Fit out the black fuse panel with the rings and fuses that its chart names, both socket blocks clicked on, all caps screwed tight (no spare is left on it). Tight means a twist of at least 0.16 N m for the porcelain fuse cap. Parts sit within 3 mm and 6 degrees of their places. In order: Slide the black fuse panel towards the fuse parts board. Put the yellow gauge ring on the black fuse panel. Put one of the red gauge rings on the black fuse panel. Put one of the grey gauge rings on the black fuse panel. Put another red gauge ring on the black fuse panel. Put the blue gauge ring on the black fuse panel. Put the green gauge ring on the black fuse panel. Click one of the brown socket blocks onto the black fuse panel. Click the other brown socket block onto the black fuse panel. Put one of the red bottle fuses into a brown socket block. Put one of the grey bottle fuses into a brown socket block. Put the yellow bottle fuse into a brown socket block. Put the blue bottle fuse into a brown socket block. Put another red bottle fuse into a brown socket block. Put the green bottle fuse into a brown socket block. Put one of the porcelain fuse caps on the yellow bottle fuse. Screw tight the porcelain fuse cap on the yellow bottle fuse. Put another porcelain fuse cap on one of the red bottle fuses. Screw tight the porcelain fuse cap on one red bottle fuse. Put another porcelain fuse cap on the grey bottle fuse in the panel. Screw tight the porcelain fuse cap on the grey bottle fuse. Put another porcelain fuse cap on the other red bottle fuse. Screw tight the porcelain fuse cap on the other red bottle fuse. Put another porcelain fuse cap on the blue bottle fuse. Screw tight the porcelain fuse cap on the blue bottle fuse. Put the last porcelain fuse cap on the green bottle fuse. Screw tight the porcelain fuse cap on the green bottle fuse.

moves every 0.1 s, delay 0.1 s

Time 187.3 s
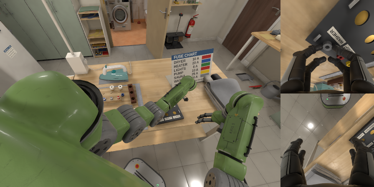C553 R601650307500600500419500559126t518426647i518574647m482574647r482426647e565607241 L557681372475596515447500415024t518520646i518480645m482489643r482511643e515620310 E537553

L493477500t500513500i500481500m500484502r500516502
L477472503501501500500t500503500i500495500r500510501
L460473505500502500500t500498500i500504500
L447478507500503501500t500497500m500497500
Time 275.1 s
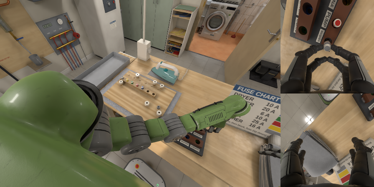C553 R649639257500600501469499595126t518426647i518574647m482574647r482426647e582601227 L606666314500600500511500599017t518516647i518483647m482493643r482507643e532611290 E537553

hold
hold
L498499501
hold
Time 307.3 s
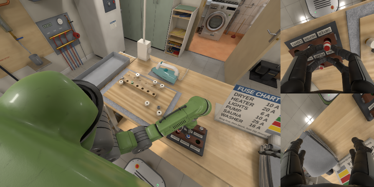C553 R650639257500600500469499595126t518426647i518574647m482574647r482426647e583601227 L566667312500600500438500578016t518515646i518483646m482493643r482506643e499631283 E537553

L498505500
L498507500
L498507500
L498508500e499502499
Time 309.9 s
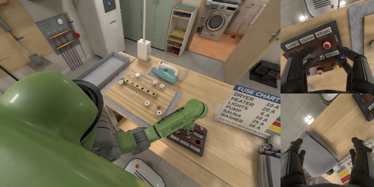C553 R650639257500600501469499595126t518426647i518574647m482574647r482426647e583601227 L565672313500600500438501578048t518532647i518468647m482470646r482530646e498633283 E537553

L468486541501500499500
L465494545501500499500m500499500
L464499546501500499500
L465500546501500499500
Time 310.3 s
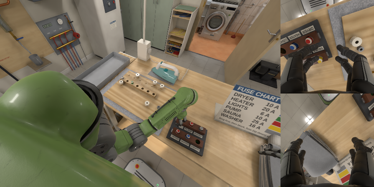C553 R650639257500600501469499595126t518426647i518574647m482574647r482426647e583601227 L554665328502600501438500578049t518532647i518468647m482468647r482532647e493630287 E537553

L465500546502500499500
L465500546502500499500
L464499546502500499500
L465499546502500499500
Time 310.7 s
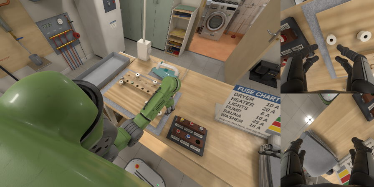C553 R650639257500600501469499595126t518426647i518574647m482574647r482426647e583602227 L540666347504600502438501578049t518532647i518468647m482468647r482532647e489630292 E537553

L465500546502500499500
L465500546502500499500
L465500546502500499500
L465498546503499498500
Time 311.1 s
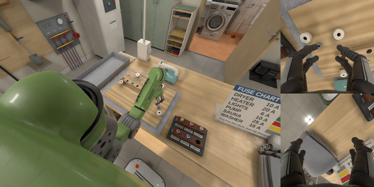C553 R650639257500600501469499595126t518426647i518574647m482574647r482426647e583602227 L526666366506600504438501578049t518532647i518468647m482468647r482532647e486629300 E537553

L465499545
L465499545502500499500
L466499546502500499500
L466499546502500498500
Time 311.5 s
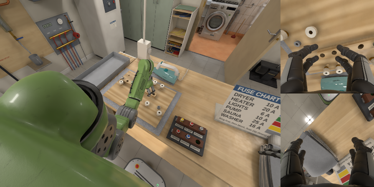C553 R650639257500600501469499595126t518426647i518574647m482574647r482426647e583601227 L512666385508600505438501578049t518532647i518468647m482468647r482532647e483626311 E537553

L465499546503500498500
L465499545
L466499545502500499500
L468500543502500499500
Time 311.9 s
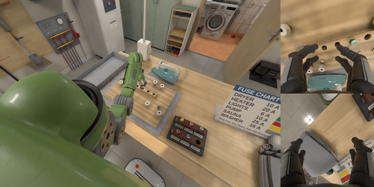C553 R650639257500600501469499595126t518426647i518574647m482574647r482426647e583602226 L497666403510599507438501578049t518532647i518468647m482468647r482532647e478619324 E537553

L473503536
L480506526502499499500
L490505513
hold
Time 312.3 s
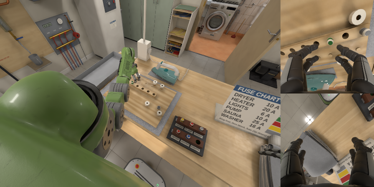C553 R650639257500600500469500595126t518426647i518574647m482574647r482426647e583601226 L486668418512599508438501578049t518532647i518468647m482468647r482532647e474610336 E537553

hold
L501498498
L501500499t500497500i500503500m500503500r500497500
L501510499501500500500t500491500i500509500m500508500r500491500
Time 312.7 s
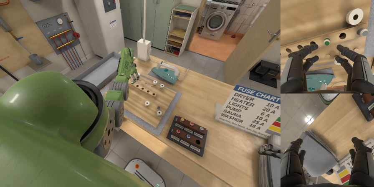C553 R650639257500600500469500595126t518426647i518574647m482574647r482426647e583601226 L485668420512599509437500578049t518532647i518468647m482468647r482532647e473610337 E537553

L501520498t500487500i500513500m500512500r500488500
L501520497t500487500i500513500m500512500r500488500
L501513498t500494500i500508500m500511500r500489500
L500506498t500494500i500506500m500505500r500495500
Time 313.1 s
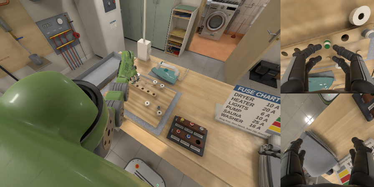C553 R650639257500600500469500595126t518426647i518574647m482574647r482426647e583601226 L486674420512599509437500578024t518520647i518479647m482478647r482521647e473611336 E537553

Lt500499500i500502500
Lt500492497i500511496m500508497r500491497
Lt500486494i500521491m500517492r500482492
Lt500485493i500523489m500518491r500482491
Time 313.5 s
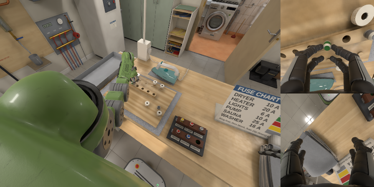C553 R650639257500600500469500595126t518426647i518574647m482574647r482426647e583601226 L486676420512599510437500578018t518517647i518482647m482485646r482514646e473612336 E537553

Lt500485494i500522491m500512495r500489495
Lt500486495i500520492m500508498r500493497
L500497498
L500488498t500487495i500519492m500506497r500493497
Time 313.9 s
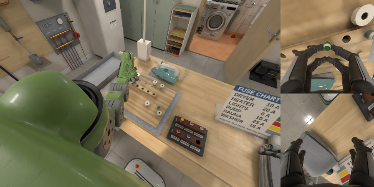C553 R650639257500600500469500595126t518426647i518574647m482574647r482426647e583601226 L486676420512599510437500578016t518516647i518483647m482494643r482506643e473612336 E537553

L500476498t500488496i500517494m500504498r500495498
L503462496t500490496i500515495m500502499r500497499
L507457490t500491496i500513495m500501499r500498499
L519468477t500492497i500512496m500500501r500499500
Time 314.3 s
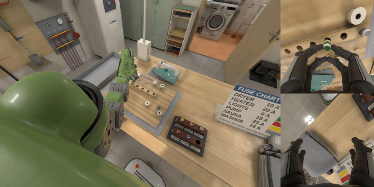C553 R650639257500600500469500595126t518426647i518574647m482574647r482426647e583601226 L486668419512599510437500578017t518516647i518483647m482493643r482506643e473611335 E537553

L530485464t500493497i500511496m500499500r500501500
L536497456t500492497
L537499456
L537500456t500491497i500513496m500502500r500498500
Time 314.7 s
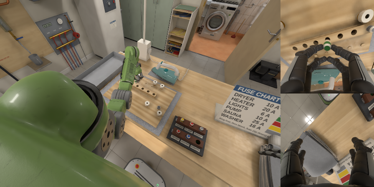C553 R650639257500600500469500595126t518426647i518574647m482574647r482426647e583601226 L495659409512599511437499578017t518516647i518483647m482492644r482507644e478617326 E537553

L536500456t500490496i500514495m500503499r500497499
L536501456i500515494m500504498r500496498
L536500457i500514495m500503499r500498499
L536500456t500491497i500513496m500501500
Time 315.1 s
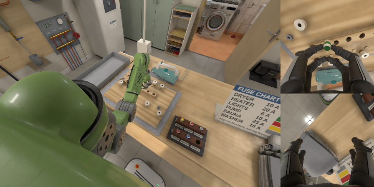C553 R650639257500600500469500595126t518426647i518574647m482574647r482426647e583601227 L511659390512599511437499578017t518516647i518483647m482493643r482506643e483624314 E537553

L536500456
L537500456r500499500
L536500457t500492497i500512496
L536500457i500511496m500500499r500501500
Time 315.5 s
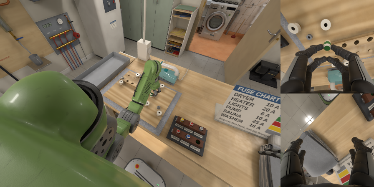C553 R650639257500600500469500595126t518426647i518574647m482574647r482426647e583601227 L527659373511599511437499578017t518516647i518483647m482492644r482506643e487628303 E537553

L535500457t500493497m500499500
L535500457t500494498i500510497
L535500457t500493497i500511496
L536500457t500491497i500513495m500502499r500498499
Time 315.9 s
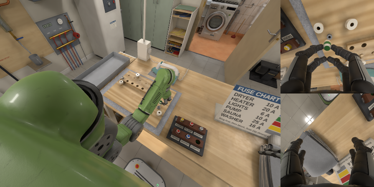C553 R650639257500600500469500595126t518426647i518574647m482574647r482426647e583601227 L542659356511599511437499578017t518516647i518483647m482492643r482507644e490630295 E537553

L535499457
L535499458m500503499r500497499
L535499458i500513495
L535499457m500502500
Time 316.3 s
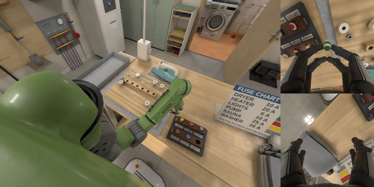C553 R650639257500600500469500595126t518426647i518574647m482574647r482426647e583602227 L555660341511599510437499578017t518516647i518483647m482492643r482507643e494631290 E537553

L534500458m500501500r500499500
L535499458i500512496
L535499458t500492497i500511496m500500499r500500501
L534499458m500499500
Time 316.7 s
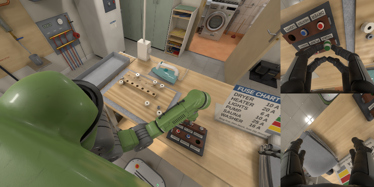C553 R650639257500600500469500595126t518426647i518574647m482574647r482426647e583602227 L572660322511599510437499578017t518516647i518483647m482493644r482507644e502630285 E537553

L534499458t500493497i500510496r500501500
L534500458i500510497m500499501
L532503460
L522512472t500492497i500512496m500502500r500498499
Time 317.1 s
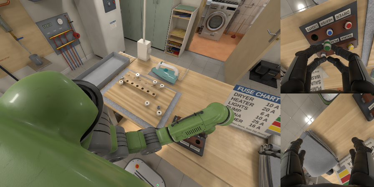C553 R650639257500600500469500595126t518426647i518574647m482574647r482426647e583602227 L587660304511599510437499578017t518516647i518483647m482492644r482508644e511628281 E537553

L511520485t500491497i499514495m500504499r500497499
L502516495r500497499
hold
Li499513495m500501499r500499499
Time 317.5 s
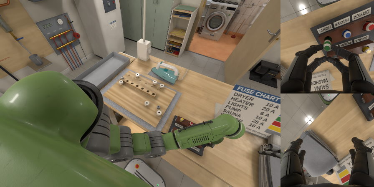C553 R649639258500600501469499595126t518426647i518574647m482574647r482426647e582602227 L594666296511599510437499578017t518516647i518483647m482493644r482507643e514629278 E537553

Lt501492497i499512496m500500499
Li499511496m500499500r500501500
Li499511496
L499501501499500500500t500491497i499513496m500502500r500499500
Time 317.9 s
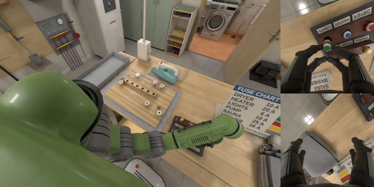C553 R650639257500600500469499595126t518426647i518574647m482574647r482426647e583601227 L594666296512599510437500578017t519516647i518483647m482492644r482507643e514629278 E537553

L499504502i499513495m500502499r500498499
L499506502498500500500
L498507502498500500500r500498500
L498507501498500500500
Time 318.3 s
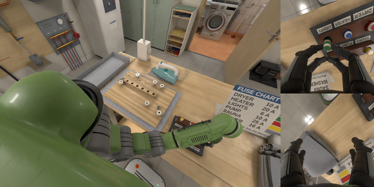C553 R649639257500600501469499595126t518426647i518574647m482574647r482426647e583601227 L594668297512599508437501578017t519516647i518483647m482493643r482507643e514629279 E537553

L499509500t500492497i500512496r500499500
L499509500i500511496m500500501
L498509500i500510496m500499500r500501500
L498509500t500493497m500499500
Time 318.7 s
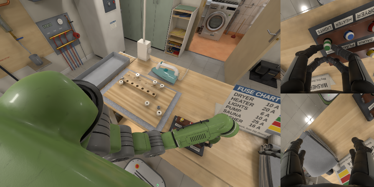C553 R650639257500600501469499595126t518426647i518574647m482574647r482426647e583601227 L594671297511599507437502578017t519516647i518483647m482492643r482507644e514630279 E537553

L498510500t500493498i500510497
L498507500i500511496
L499503500t500491497i500513495m500503499r500497499
Lr500498499
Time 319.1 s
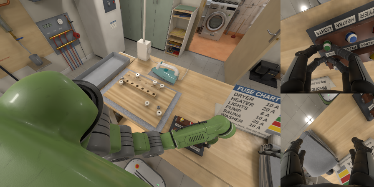C553 R649639257500600501469499595126t518426647i518574647m482574647r482426647e583601227 L594675297511599507437502578017t519516647i518483647m482491644r482507644e513631279 E537553

Li500512496m500501500
Lt500492497i500511496r500501500
Lt500496498i500506498r500500501
Lt501500500i500501500r500499500
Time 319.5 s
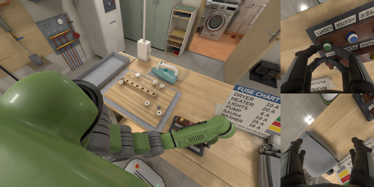C553 R650639257500600501469499595126t518426647i518574647m482574647r482426647e583601227 L594676298511599507437502578017t519516647i518483647m482492644r482507644e513631279 E537553

Lt500501500i500499500m500499500r500501500
Lt500502500i500499500m500498500
Lt500503500i500498500m500497500r500503500
Lt500503500i500498500m500497500r500503500
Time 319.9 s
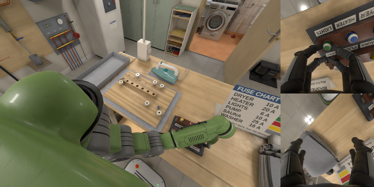C553 R649639257500600501469499595126t518426647i518574647m482574647r482426647e583601227 L594676297511599507437502578021t519518647i518481647m482491644r482508644e513631279 E537553

Lt500509500i500493500m500489502r500512502
Lt499515499i500488499m500482502r500519502
L498494500t499517499i500488499m500482502r500519502
L498484499t499511499i500493499m500487501r500513501
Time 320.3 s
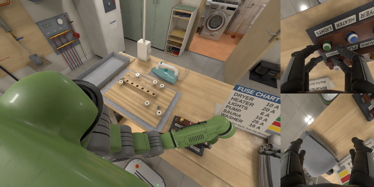C553 R649639257500600501469499595126t518426647i518574647m482574647r482426647e583601227 L594676298511599507437502578036t519527647i518475647m482481645r482519645e513631279 E537553

L492476505500498500500t500501500i500497500
L480475516499494501500t500496500r500503500
L468481527499490502500
L459491534499488502500
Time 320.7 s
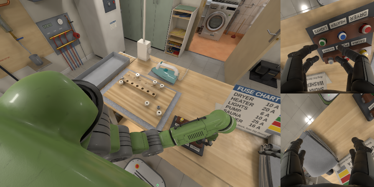C553 R649639258500600501469499595126t518426647i518574647m482574647r482426647e582602227 L589667302511599506433502574050t518534646i518467647m482469646r482531646e512630280 E537553

L456498537499487502500
L455500538499487502500r500501500
L455499538499486502500
L455500537499485503500
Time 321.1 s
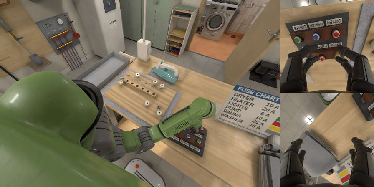C553 R650639257500600501469499595126t518426647i518574647m482574647r482426647e583601227 L572666316508599507421502561049t518533646i518467647m482468646r482532646e502633283 E537553

L456500537499485503500
L455500538499485502500
L455500538498485502500
L454500538498485502500
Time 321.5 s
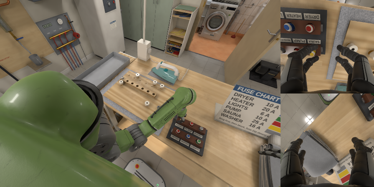C553 R650639257500600501469499595126t518426647i518574647m482574647r482426647e583601227 L553666331504600505410502543049t518533646i518467647m482468646r482533646e494633287 E537553

L455500538499485502500
L455500538499485502500
L455500537499486502500
L455500537498486501500
